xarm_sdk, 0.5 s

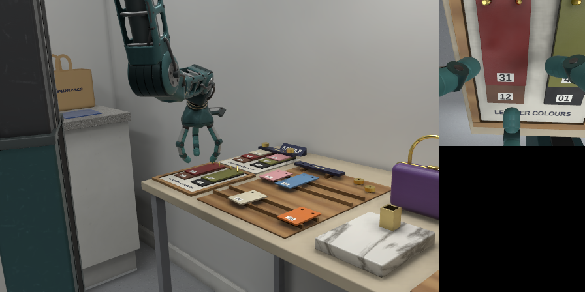R 273 360 860, -2 2 -100, -13 -99 -2, 66, tips 0 -43 152, 38 22 153, -32 18 151. Base. Camera 4 -830 1193, 26 93 -24, 96 -28 -4
arm.set_servo_cartesian([273.1, 359.7, 860.0, -178.9, 1.5, -7.3])
arm.set_gripper_position(378)
arm.move_thumb(0.0, -42.8, 152.1)
arm.move_index(38.3, 22.1, 152.5)
arm.move_middle(-31.5, 18.2, 150.8)
base.move(0.0, 0.0, 0.0)

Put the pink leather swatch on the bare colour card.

arm.set_servo_cartesian([329.2, 310.7, 890.8, -162.0, -12.4, -8.9])
arm.set_gripper_position(401)
arm.move_thumb(0.0, -43.1, 151.9)
arm.move_index(37.8, 21.8, 152.5)
arm.move_middle(-36.5, 21.2, 152.3)
base.move(0.1, 0.0, 0.0)
